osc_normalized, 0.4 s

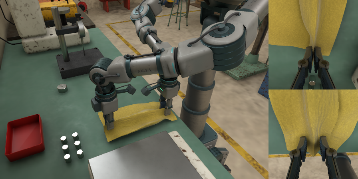R 339 172 18, 0 0 -100, 2 -100 0, 25. L 580 189 47, 1 0 -100, -9 100 0, 3. Base. Camera 687 670 560, -32 -74 -60, -92 40 -1

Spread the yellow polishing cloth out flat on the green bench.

[-0.002, -0.051, -0.006, -0.006, -0.005, 0.002, 0.05, 0.000, 0.000, 0.000, 0.000, 0.000, 0.000, 0.90, 0.000, 0.000, 0.000]
